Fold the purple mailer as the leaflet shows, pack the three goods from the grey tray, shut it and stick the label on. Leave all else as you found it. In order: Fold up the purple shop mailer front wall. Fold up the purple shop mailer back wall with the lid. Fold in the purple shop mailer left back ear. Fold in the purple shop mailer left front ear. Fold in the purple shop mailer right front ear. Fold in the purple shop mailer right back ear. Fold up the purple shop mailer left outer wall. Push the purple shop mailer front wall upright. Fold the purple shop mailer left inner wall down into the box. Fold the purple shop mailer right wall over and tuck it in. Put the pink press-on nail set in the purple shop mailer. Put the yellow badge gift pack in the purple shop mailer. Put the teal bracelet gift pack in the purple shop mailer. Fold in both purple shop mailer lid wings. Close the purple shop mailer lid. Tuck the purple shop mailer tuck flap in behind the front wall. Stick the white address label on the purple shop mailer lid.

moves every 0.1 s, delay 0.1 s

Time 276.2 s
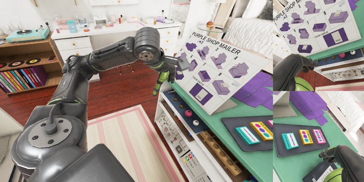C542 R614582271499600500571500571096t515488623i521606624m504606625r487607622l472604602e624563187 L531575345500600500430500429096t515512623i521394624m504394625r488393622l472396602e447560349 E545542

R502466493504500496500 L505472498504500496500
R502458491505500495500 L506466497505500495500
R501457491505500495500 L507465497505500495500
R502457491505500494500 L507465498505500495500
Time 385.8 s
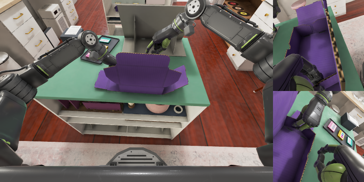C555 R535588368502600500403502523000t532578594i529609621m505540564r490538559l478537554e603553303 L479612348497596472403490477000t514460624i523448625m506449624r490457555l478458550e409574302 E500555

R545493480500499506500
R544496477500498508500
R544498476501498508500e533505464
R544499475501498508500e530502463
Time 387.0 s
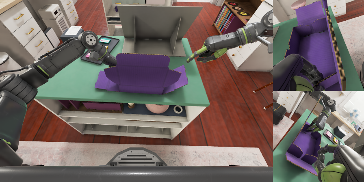C555 R573584349480598504404479519000t532578594i529609621m505540564r490538559l478537554e627557276 L479613348497596472403490477000t514460624i523448625m506449624r490457555l478458550e409574303 E500555

hold
R498501500
hold
R499501499
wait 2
Rt500498502
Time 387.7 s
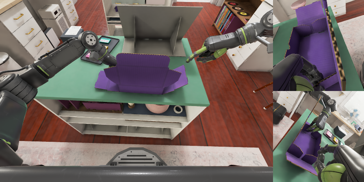C555 R573584349480598504404479519000t532578594i529609621m505540564r490538559l478537554e627557276 L479613348497596472403490477000t514460624i523448625m506449624r490457555l478458550e409574303 E500555

Rt499484515i499499501m500499512
Rt494453531i497498502m500510540r500500502l500500501
Rt488426528i495495504m500541557r500500503l501500501
Rt486432515i496496503m501564546r500502506l501501504
Rt488452499i498498501m501556521r500503506
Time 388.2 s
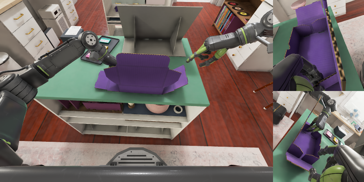C555 R573584349480598504404479519026t528537624i526608623m505549605r490538560l478537555e627557276 L479613348497596472403490477000t514460624i523448625m506449624r490457555l478458550e409574303 E500555

Rt493477495l501500501
Rm500511499r500501501l500501501
hold
Rl500501501
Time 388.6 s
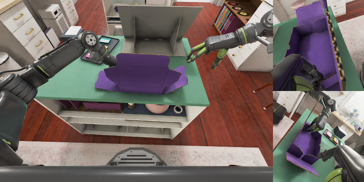C555 R573584349480598504404479519096t515490623i524602625m506605626r490540566l479538558e627557276 L479613348497596472403490477000t514460624i523448625m506449624r490457555l478458550e409574303 E500555

Rt500499500l500501501
hold
Rr500500501
hold
hold
hold
Lt503463478
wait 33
Lt504462478
hold
hold
hold
hold
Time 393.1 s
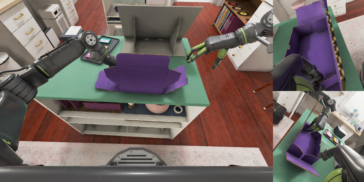C555 R573584349480598504404479519096t515488623i524603625m506606625r490540566l478539559e627557276 L479613348497596472403490477000t514460624i523448625m506449624r490457555l478458550e409574303 E500555

R506508492501499507500t500506501i500498500m500496500
R512515485502498513500t500517502i500489500m500488500
R515519483502497515500t500516501m500488500
R514520485502497515500t500513500m500488500
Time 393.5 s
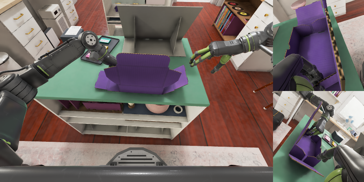C555 R576588345468594506407467516083t515498625i523594627m506599625r490540566l478539559e630559271 L479613348497596472403490477000t514460624i523448625m506449624r490457555l478458550e409574303 E500555

R509526489502498514500t500511500i500492499m500488500
R503532492502499513500i500489500m500488500
R498539495502499511500i500499500m501500500
R494540499502500509500t500515498i500497500m500497499r500500498l501500499
